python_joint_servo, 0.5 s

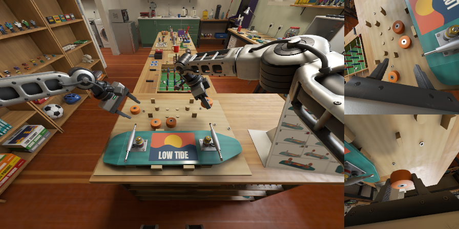R joints 98 4 -119 54 -88 100 -38, 546 -167 131, -6 -57 -82, 99 -11 0, 53. L joints 90 57 -98 101 -81 51 -86, 501 175 130, 26 -47 -84, -74 47 -49, 68. Torso joints 458. Base. Head 0 45. Camera 121 0 474, 71 0 -71, 0 -100 0
right.servo_j([1.703, 0.077, -2.074, 0.943, -1.542, 1.742, -0.670])
right.gripper.move(0.053)
left.servo_j([1.562, 0.986, -1.711, 1.766, -1.408, 0.889, -1.501])
left.gripper.move(0.068)
torso.move(0.458)
base.move(0.000, 0.000, 0.000)
head.move(-0.002, 0.786)

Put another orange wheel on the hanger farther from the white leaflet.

right.servo_j([1.708, 0.078, -2.072, 0.945, -1.540, 1.746, -0.672])
right.gripper.move(0.043)
left.servo_j([1.191, 0.911, -1.466, 1.288, -0.755, 0.683, -1.415])
torso.move(0.457)
head.move(-0.004, 0.784)
